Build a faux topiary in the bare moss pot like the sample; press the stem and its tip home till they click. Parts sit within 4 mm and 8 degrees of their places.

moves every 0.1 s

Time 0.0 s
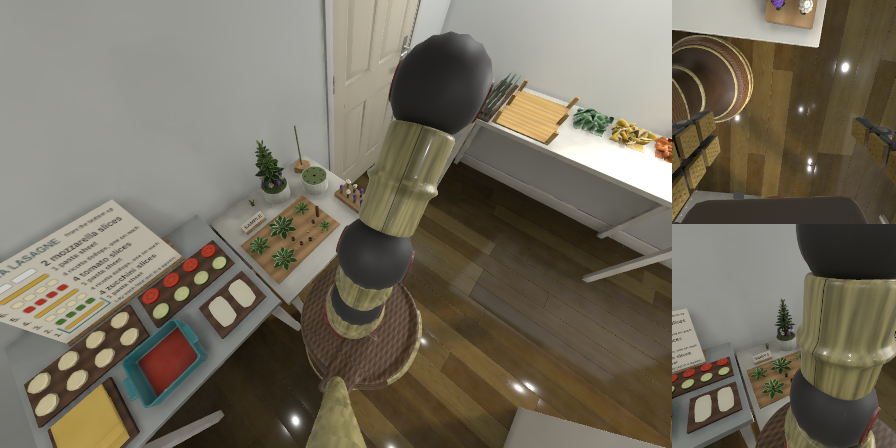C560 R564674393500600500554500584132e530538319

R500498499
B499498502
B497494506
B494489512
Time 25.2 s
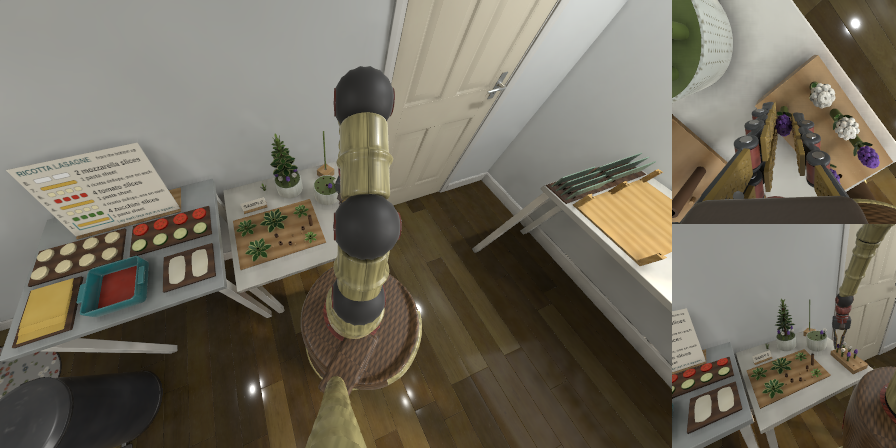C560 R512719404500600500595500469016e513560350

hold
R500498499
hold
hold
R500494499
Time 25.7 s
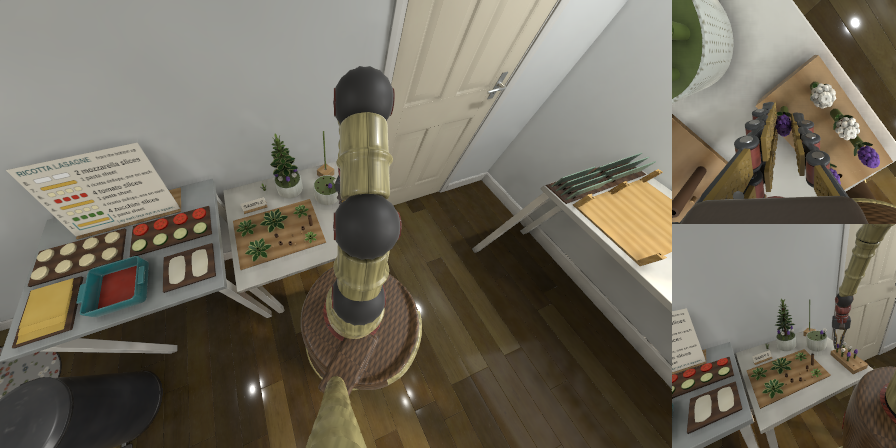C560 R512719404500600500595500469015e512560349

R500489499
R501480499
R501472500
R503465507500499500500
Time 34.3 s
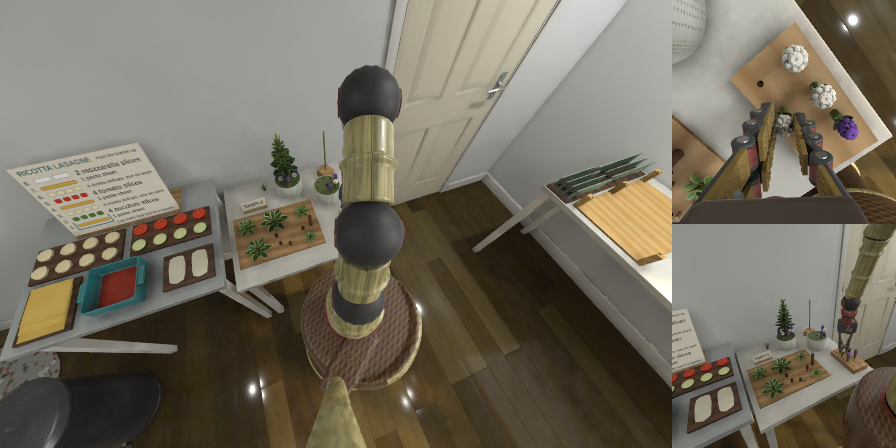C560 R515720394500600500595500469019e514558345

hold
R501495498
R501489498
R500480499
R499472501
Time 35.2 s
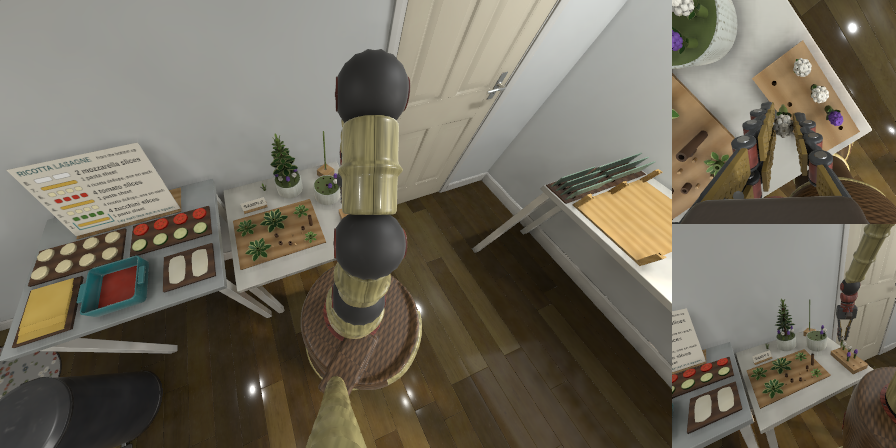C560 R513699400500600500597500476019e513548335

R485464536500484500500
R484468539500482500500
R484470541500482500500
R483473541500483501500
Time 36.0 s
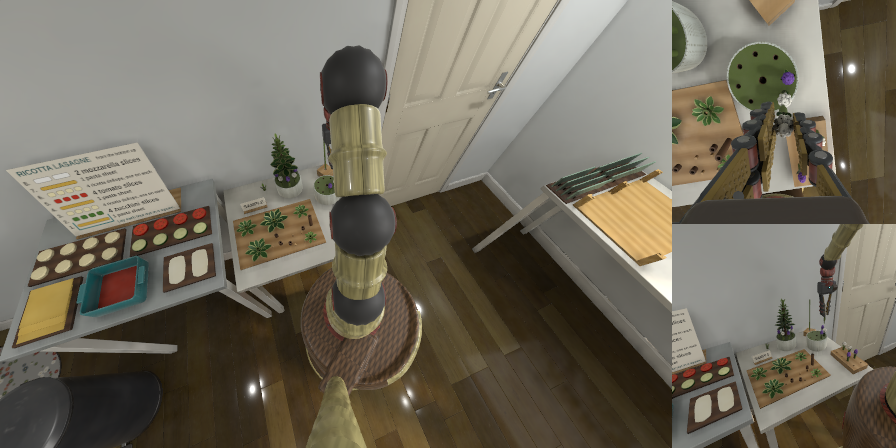C560 R498678436500600499598500522019e507553348

R487510530501497500500
R490520523
R494530513
R497534507
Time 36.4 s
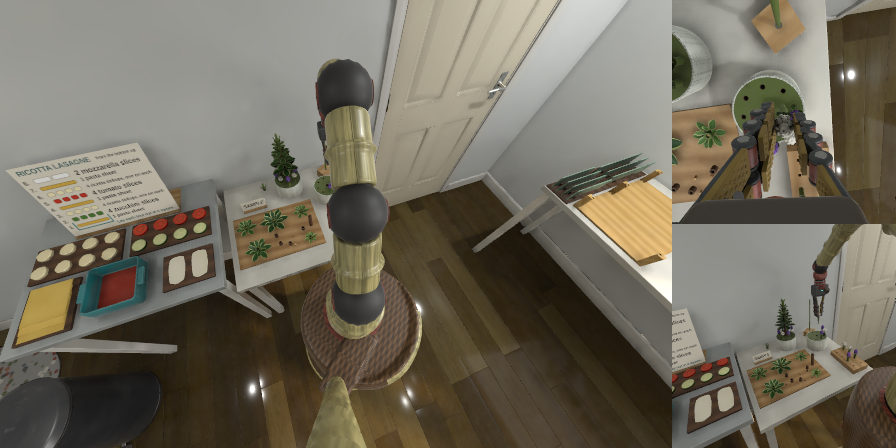C560 R494686447501600499597500525019e504562358

R500530501
R500522499
R500512498
R500506498
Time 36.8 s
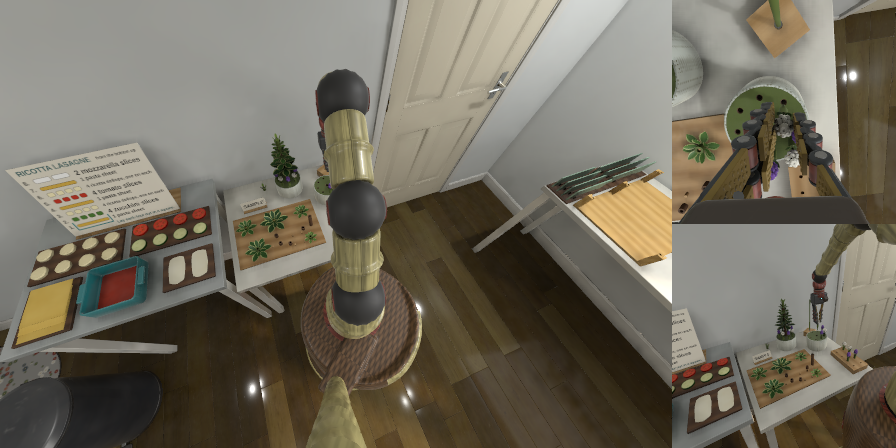C560 R493697447500600500597500524019e504567362

hold
hold
R501498498
hold
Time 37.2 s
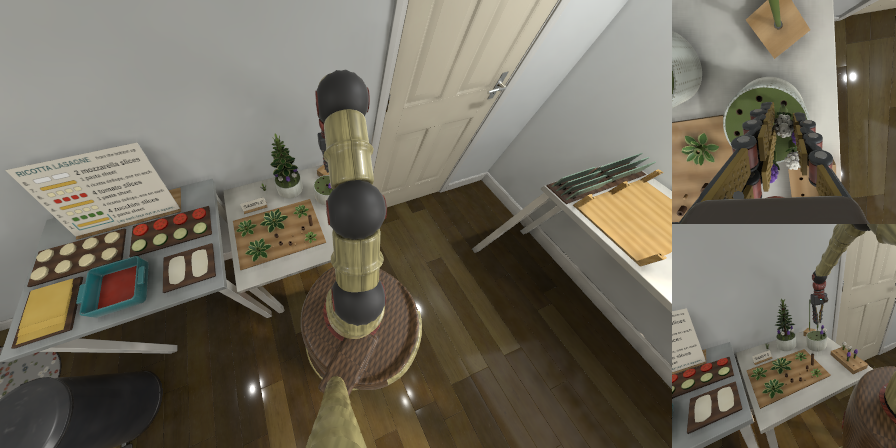C560 R493698447500600500597500524019e504568362

hold
R500498499
R500500499
R501503499
R501506499
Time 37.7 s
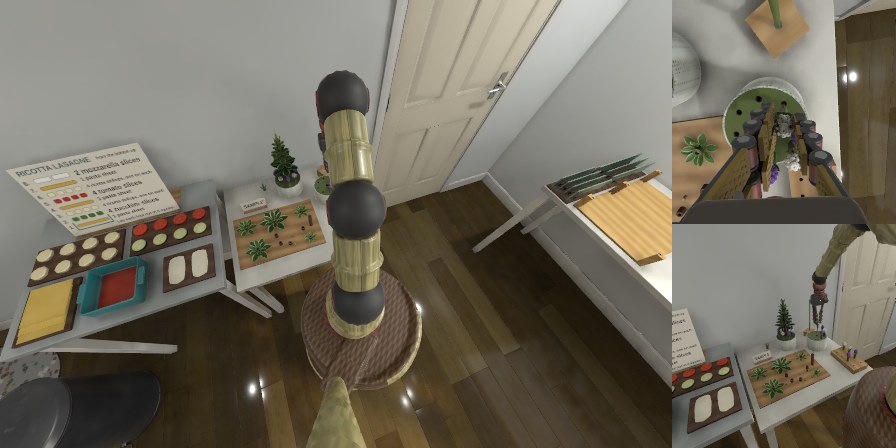C560 R493699448500600500597500524019e504568362

R500507499
R500510499
R500512498
R500511498
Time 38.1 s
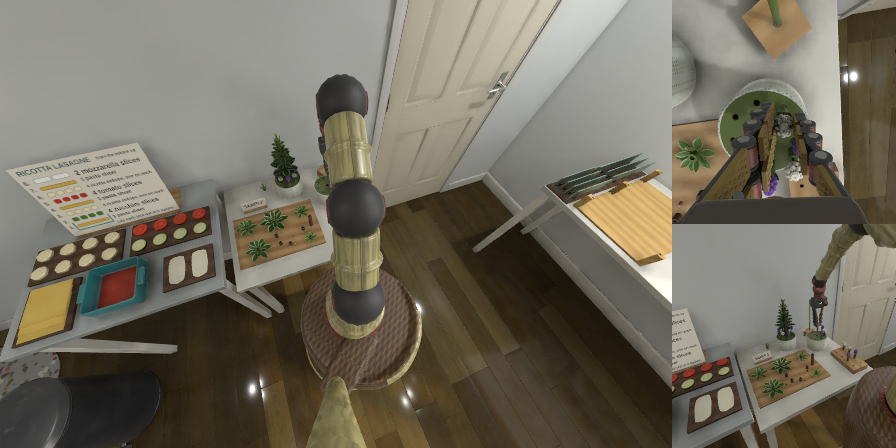C560 R493704448500600500597500524019e503571364

R500506499
hold
hold
hold
R500499499500500500514
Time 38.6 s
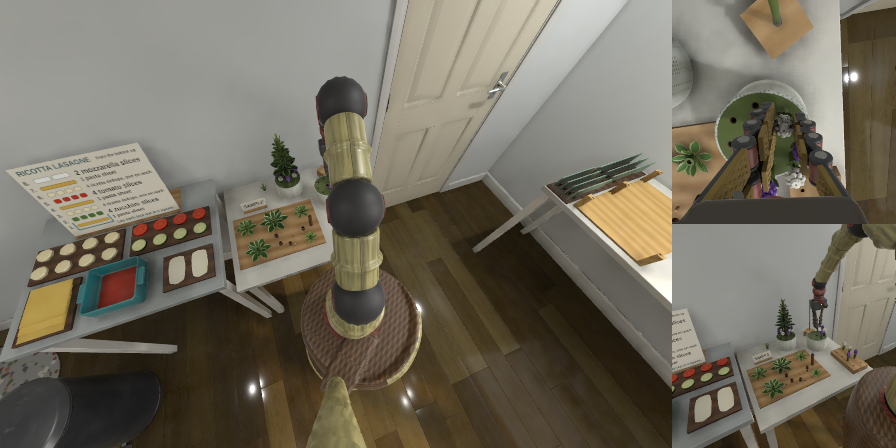C560 R493706448500600500597500524019e503572365

hold
hold
hold
hold
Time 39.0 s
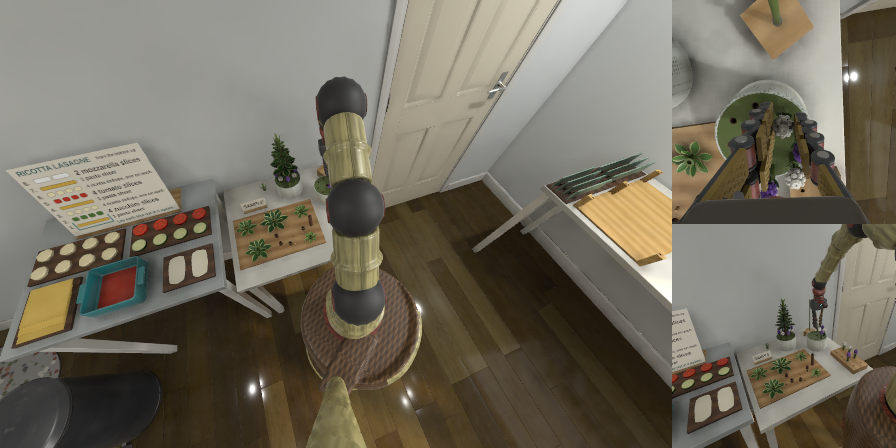C560 R493707448500600500597500524025e503572365

hold
hold
R501497498
hold
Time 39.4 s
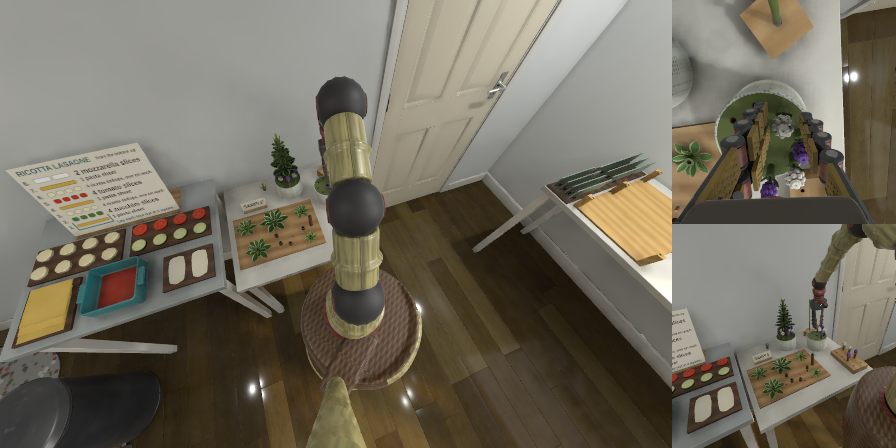C560 R493706448500600500597500524033e503572365

hold
hold
R500494499
R500489499
R500480498
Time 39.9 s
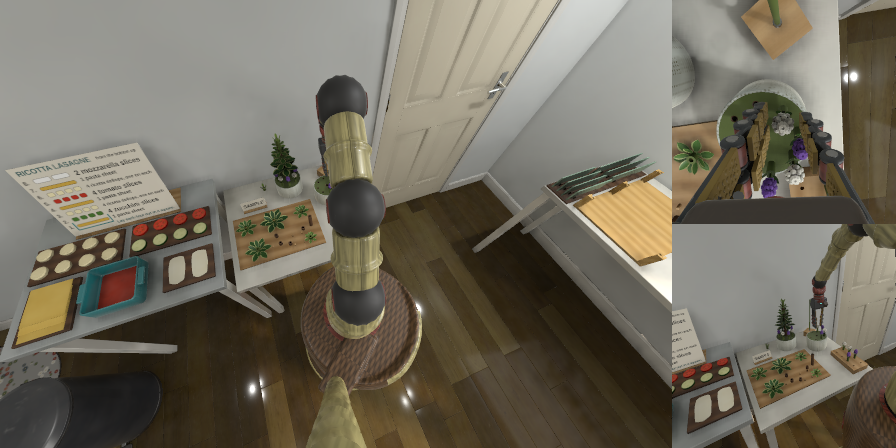C560 R493704447500600500597500524033e503571364

R501473496500500500504
R504469490500502500500
R508472481500504500500
R512479470500506501500
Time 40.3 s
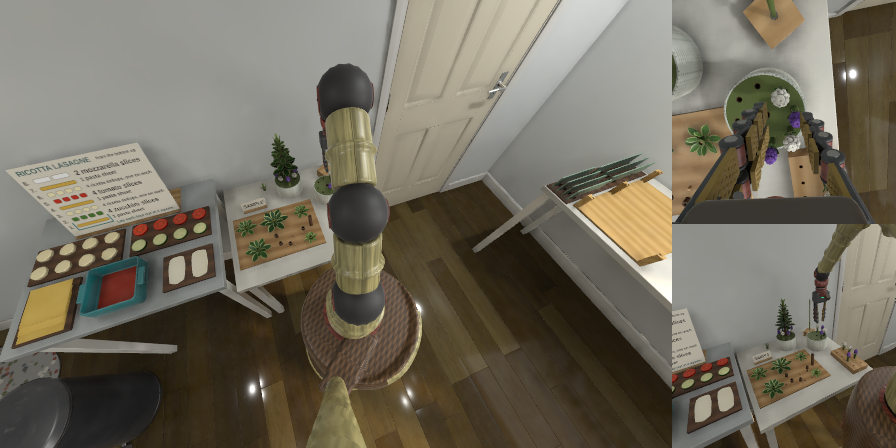C560 R496692442500600501598500521037e505563358

R516486460500508501500
R519494453499510500500
R519501450499512500500
R519506450499514500500
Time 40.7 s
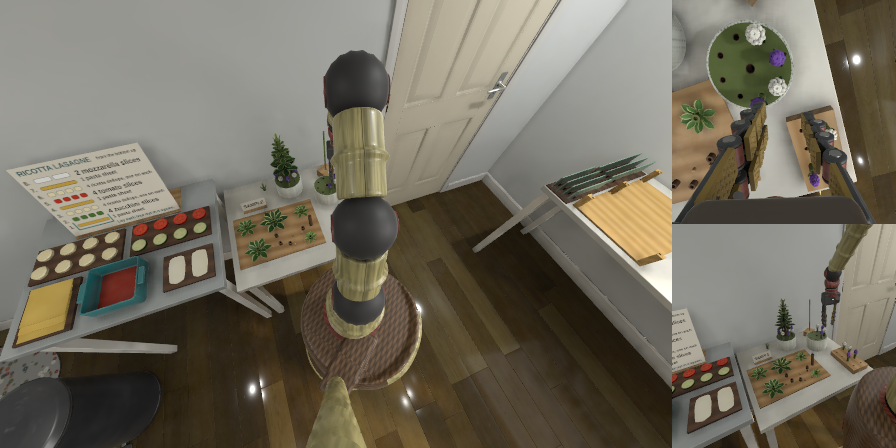C560 R503691423499600501600501504037e509553345

R520509450499515500500
R520511450499514499500
R519512451499512499500
R518514452500510500500
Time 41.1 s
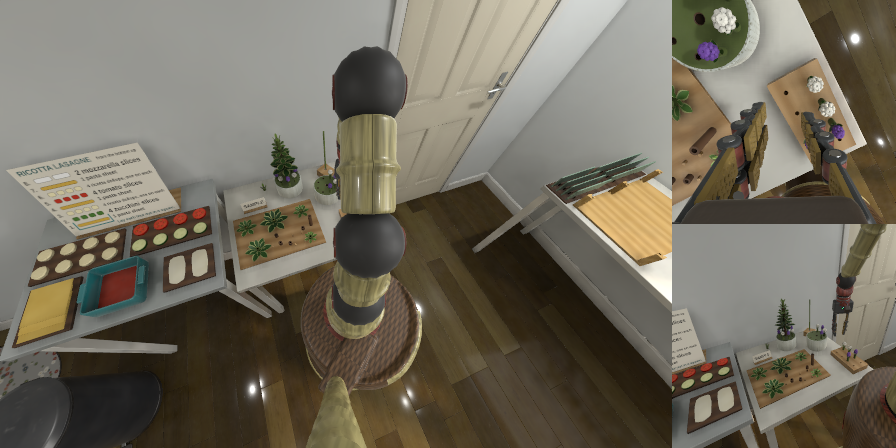C560 R511697402500600500599500485037e512548335

R518517453500508500500
R516519459499505500500
R513520466499503500500
R509520477
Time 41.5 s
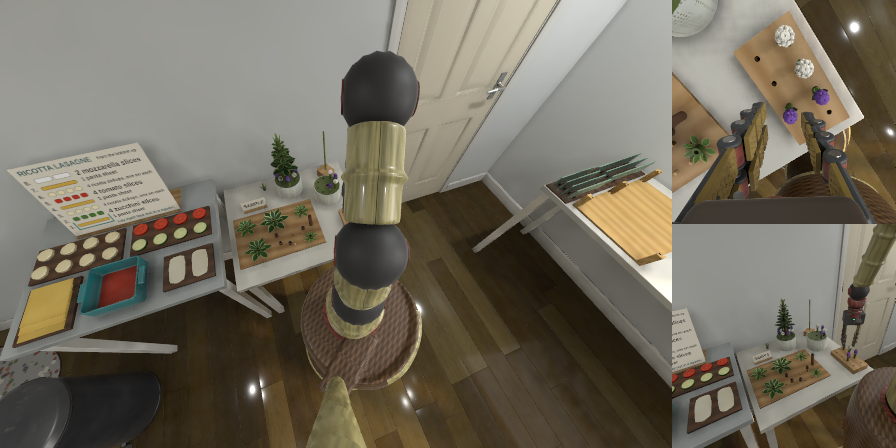C560 R518706386499600500597501477037e515547331

R506517485
R503511493
R501506497500501499500
hold
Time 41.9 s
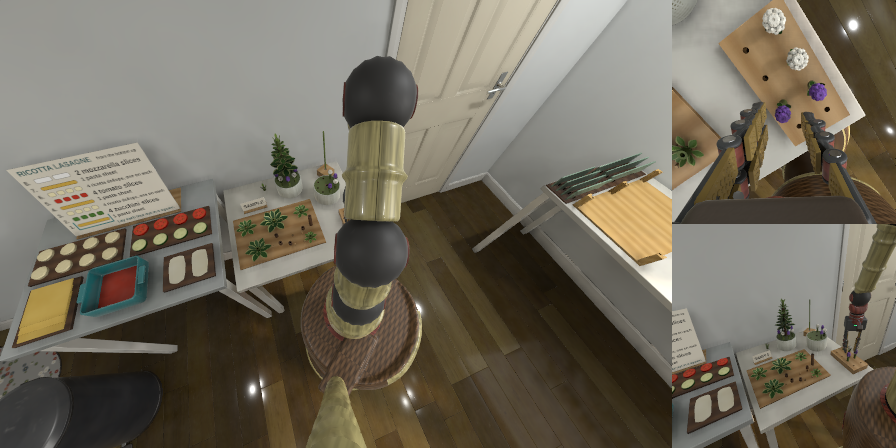C560 R519711384500600500597500477037e516550333

R500499498500500500500
hold
R501498499
hold
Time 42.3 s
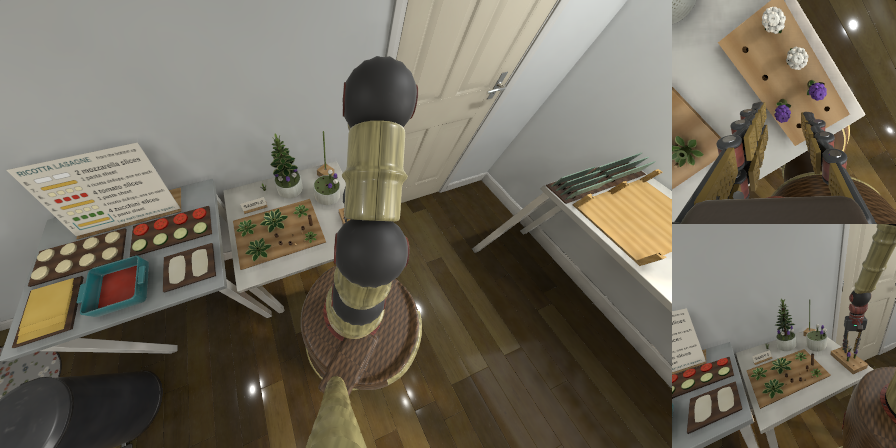C560 R519711384500600500597500477037e516550333

hold
R500503499
R499508499
R499514499
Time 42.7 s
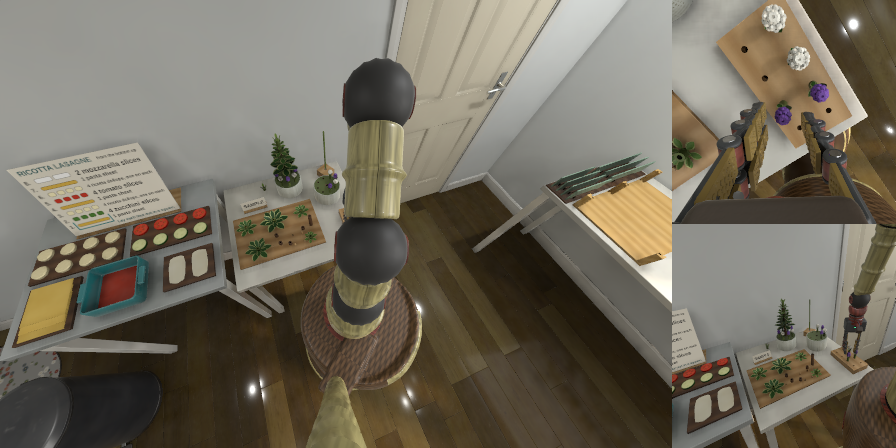C560 R518714384500600500597500477037e516551335

R500516499500500500491
R501513498
R501506499
R500501498501500500500
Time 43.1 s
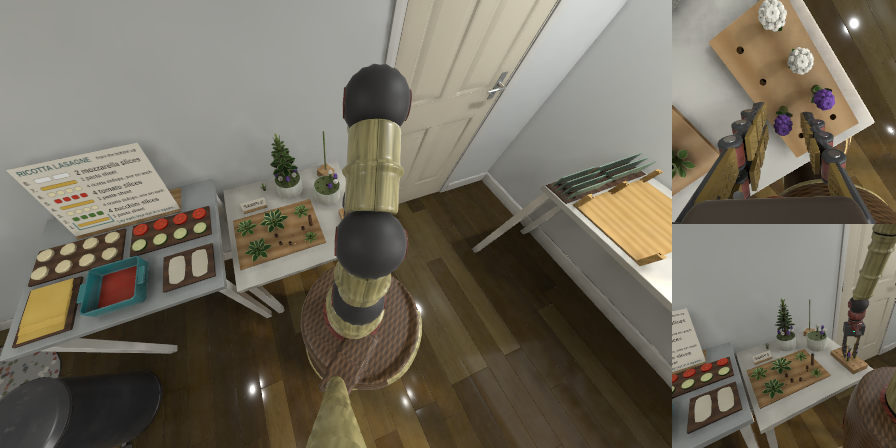C560 R519719383500600500597500477033e516555339

R500499498
hold
R500499499500500500487
hold
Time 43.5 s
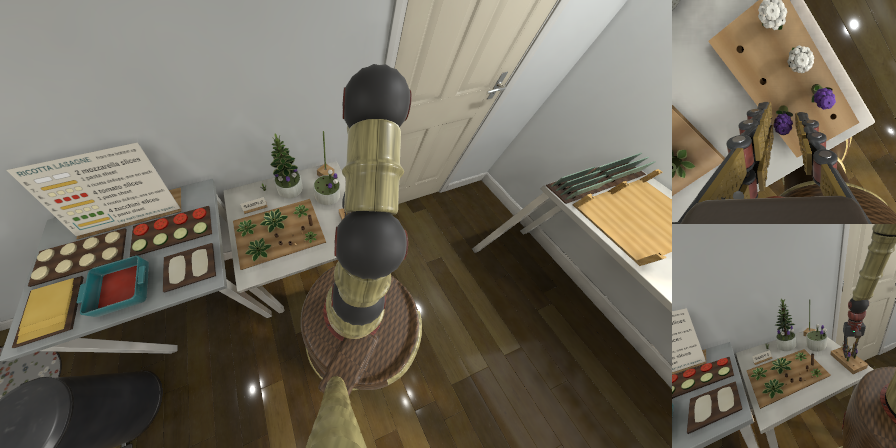C560 R518719383500600500597500477022e516555339

hold
hold
R501498499500500500495
hold
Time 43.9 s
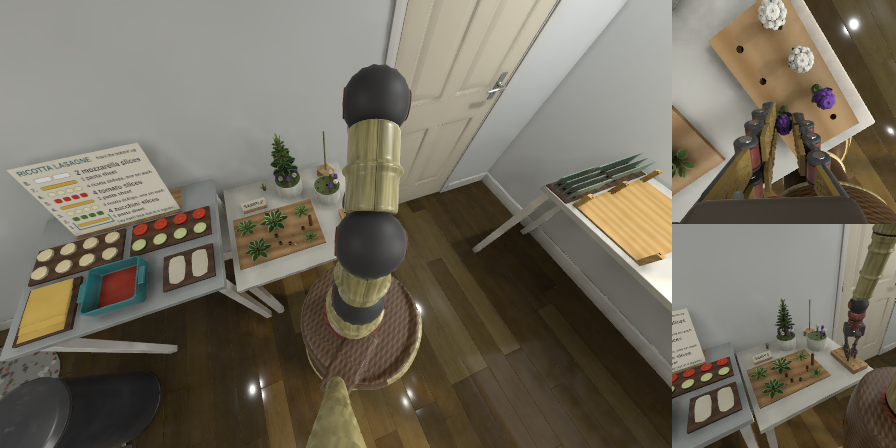C560 R519719384500600500597500477016e516555339

R500498499500500500508
hold
hold
R500498499501500500490
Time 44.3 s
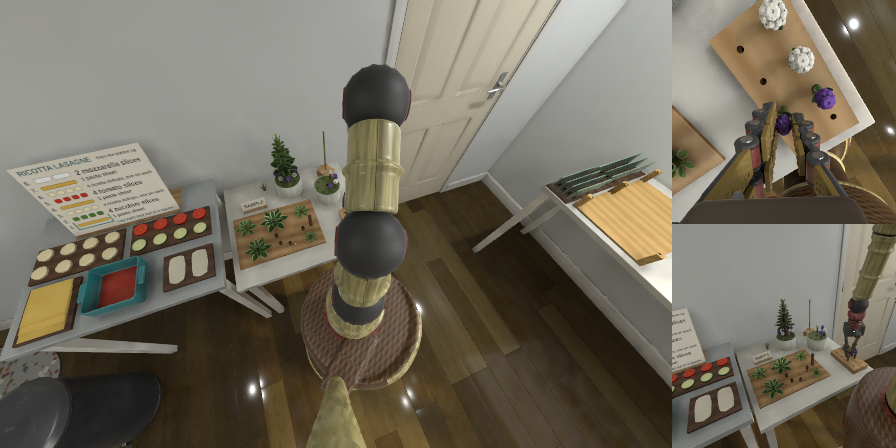C560 R518719383500600500597500477016e516555339

R501498499501500500509
R501499499500500500500
R500499499
hold
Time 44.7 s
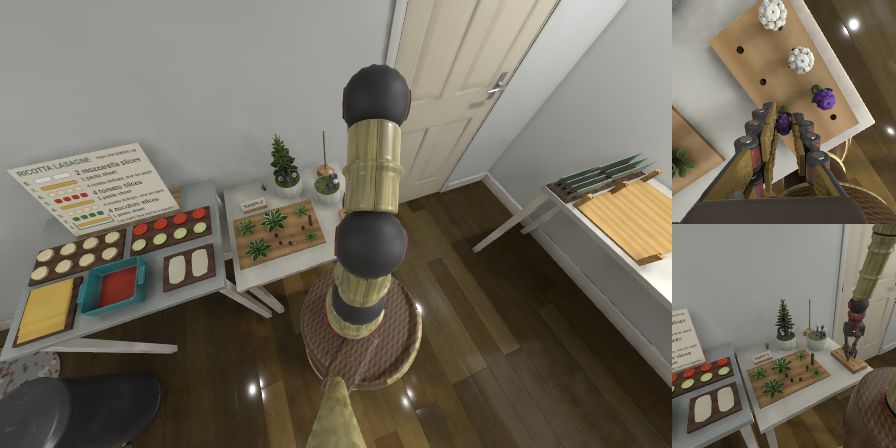C560 R518719384500600500597500477016e516555339

hold
hold
R501494498
R501488498
R500479499
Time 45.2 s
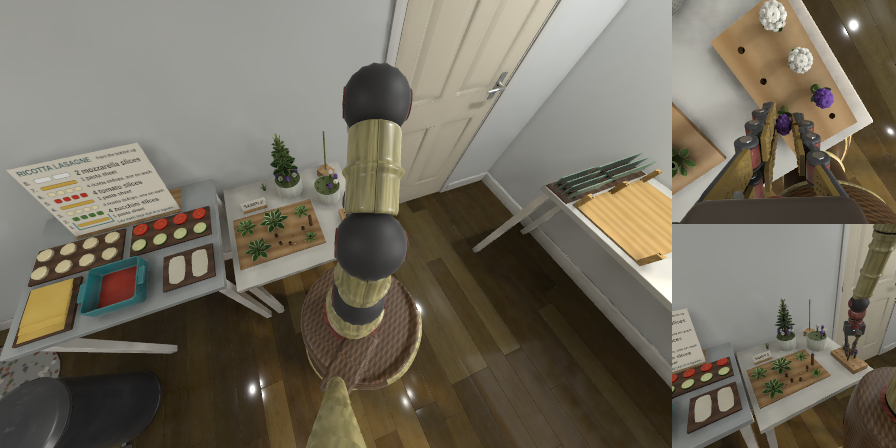C560 R519717383500600500597500477016e516553337

R499470500500501500500
R497460505500503500500
R494453511500505500500
R488454521499508500500
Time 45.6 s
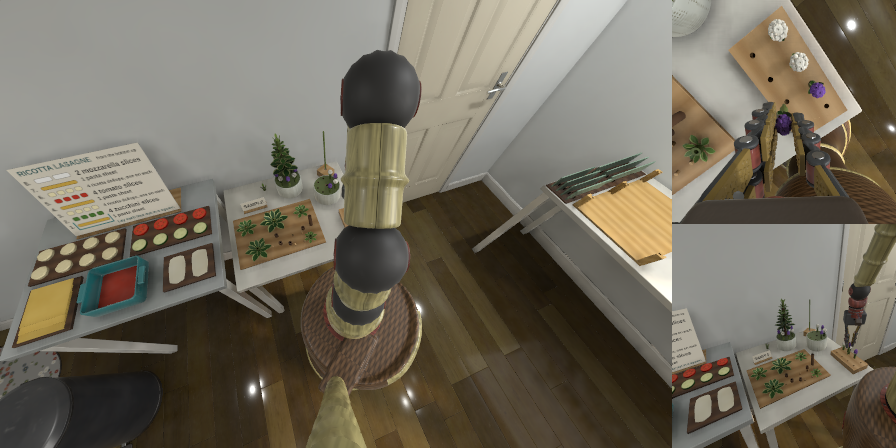C560 R517701386500600501596500473016e515545327

R483458530499511501500
R479466539499515501500
R477473543500517500500
R475479545500518500500
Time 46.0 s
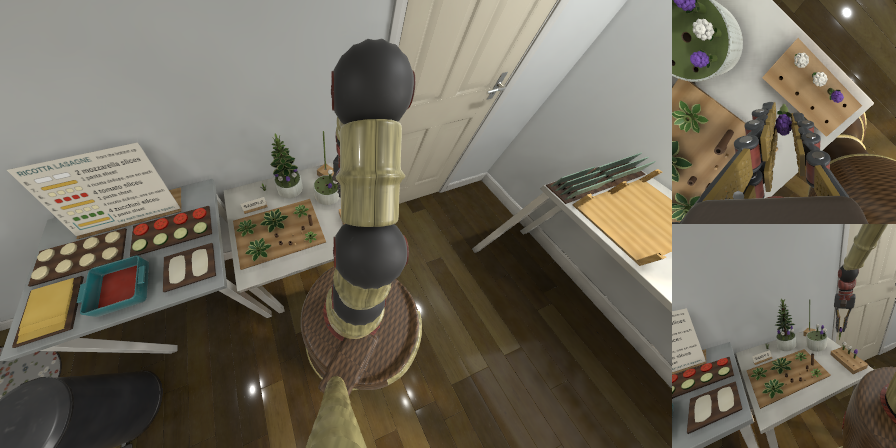C560 R509686402501600499589499453016e511543329

R474483546501519501500
R474487546501518501500
R475490547501517500500
R474494548501514500500
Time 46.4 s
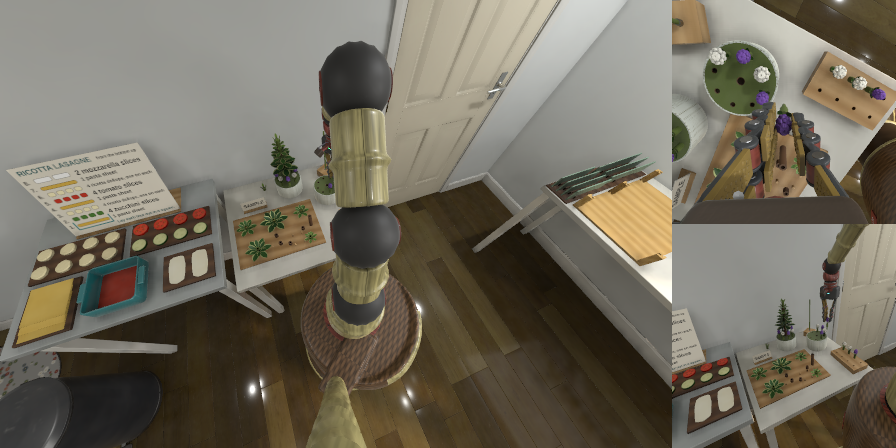C560 R497681423501600499573499431016e507548340

R474498547501511501500
R475505544502507501500
R478512539502504501500
R484521529501502500500
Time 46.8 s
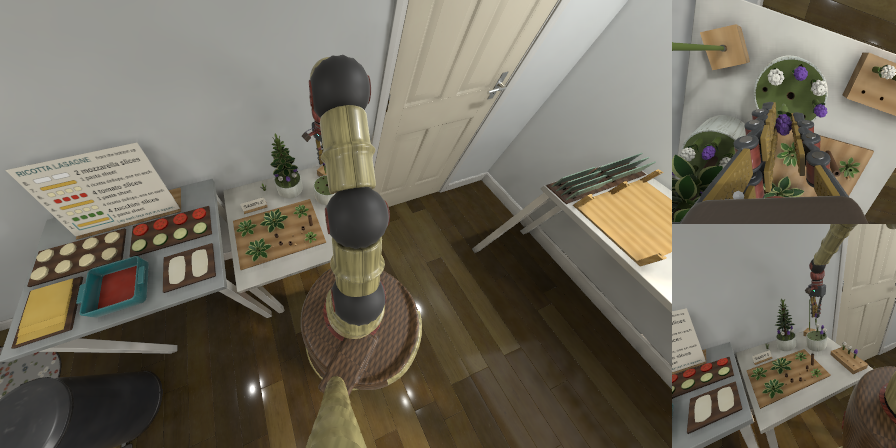C560 R487684442500600499564499423016e502559354

R490526518
R496527507
R500522500
R501514498
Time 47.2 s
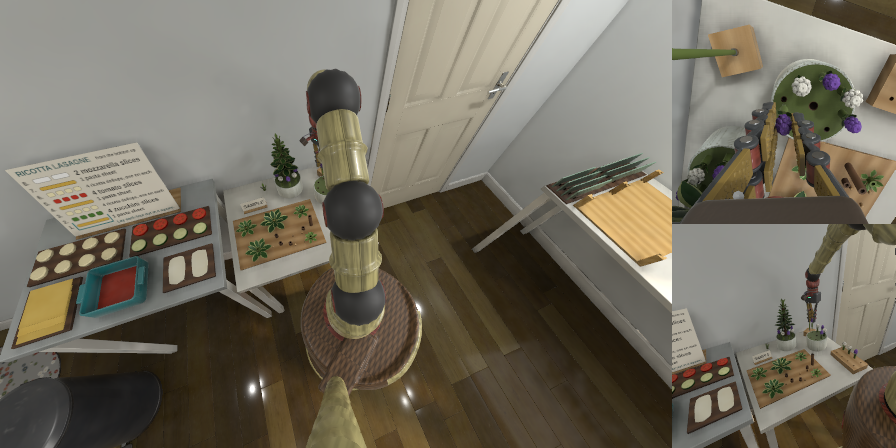C560 R484695447500600499563499423016e499567361

R501507498
hold
hold
hold
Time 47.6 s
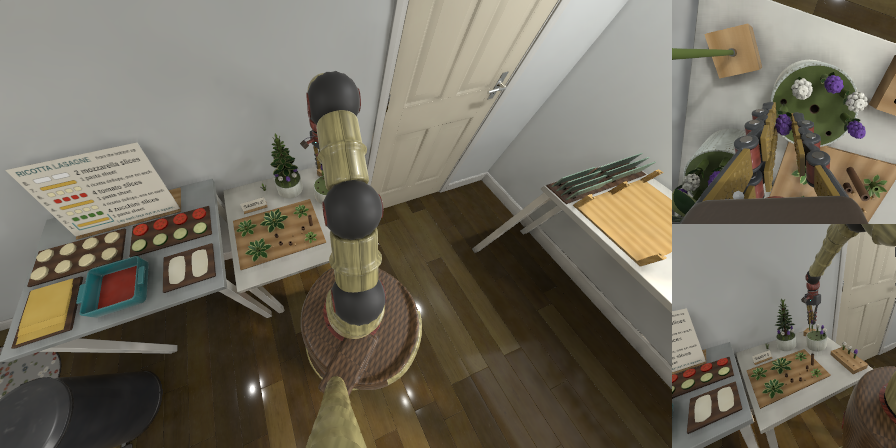C560 R484697447500600500563500423016e499568362

R501501500
R501505500
R501508500
R501509499
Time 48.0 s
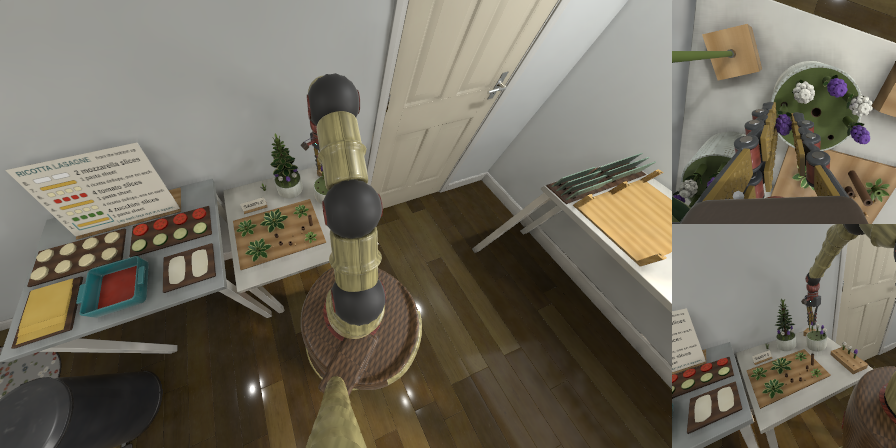C560 R484701448500600500563499423016e499570363

R501511498
R500512498
R500509498
R500504499
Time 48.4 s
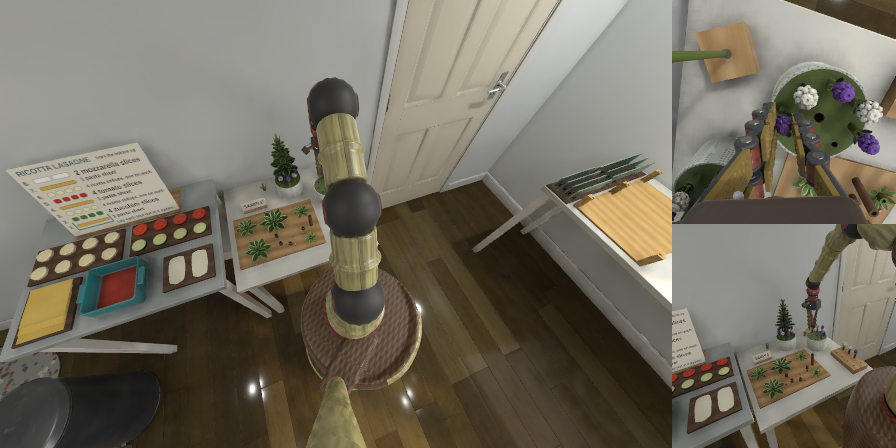C560 R484706447500600500563499423016e499572365

hold
hold
R501499499500500500513
hold
hold
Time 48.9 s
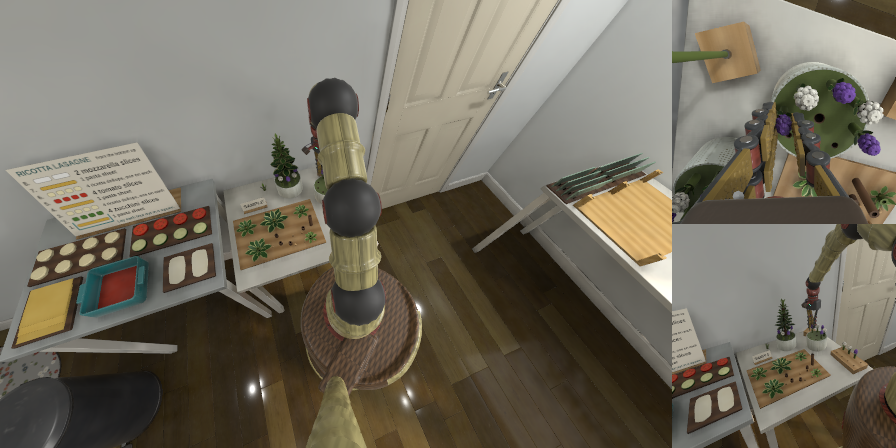C560 R484706448500600500563499423016e499573365

hold
hold
hold
hold
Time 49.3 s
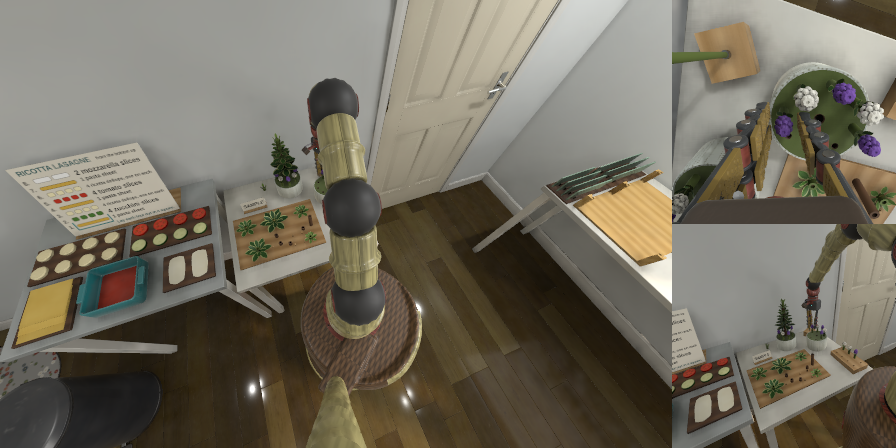C560 R484706448500600500563499423029e499573365

R500498498
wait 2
R500494499
R500488499
R501479498
